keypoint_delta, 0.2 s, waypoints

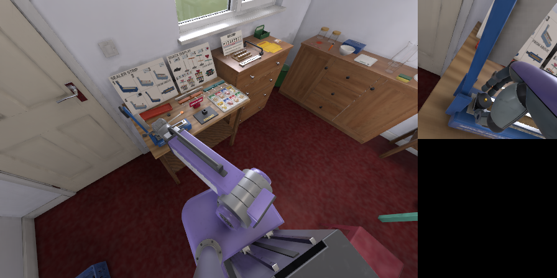R -330 745 523, -12 99 -2, -45 -3 89, 34, tips 15 23 122, 23 72 123, 7 72 122, -8 31 78, -18 32 70. Base. Camera 831, 0 84 55, 100 0 0

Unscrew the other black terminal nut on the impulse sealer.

R498499493481501517522500514t500505500i500498500m500496500r500500499l500500500 B500500500
